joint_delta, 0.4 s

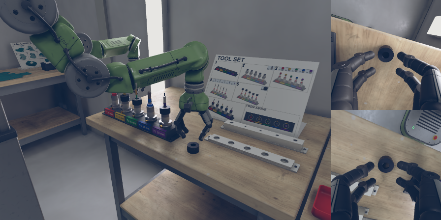R joints 23 -25 42 81 138 122 3, 380 -321 70, 0 0 -100, -38 92 0, 42, tips 18 -29 146, 18 29 146, -18 29 146, -18 -29 146. L joints 2 32 0 60 144 112 -24, 598 214 69, 0 0 -100, 97 25 0, 42, tips 18 29 147, 18 -29 147, -18 -29 147, -18 29 147. Torso joints 827. Base. Camera -160 -694 425, 68 63 -38, 67 -75 -4

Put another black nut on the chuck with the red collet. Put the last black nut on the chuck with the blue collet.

R500503494498505492505499t500500500i500500500m500500500r500500500 L500502497496504493504501t500500500i500500500m500500500r500500500 B500500500
